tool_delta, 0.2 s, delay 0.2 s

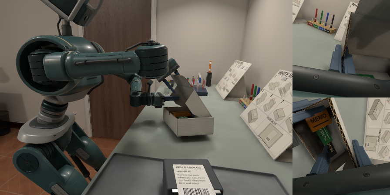R 146 171 802, 62 78 3, 78 -62 4, 46. L 156 247 886, 100 -2 10, 10 -8 -99, 2. Base. Camera 1165, 0 27 96, 100 -1 0

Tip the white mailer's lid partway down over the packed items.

R501500502500500500499 L497497501502499501498 B500500500
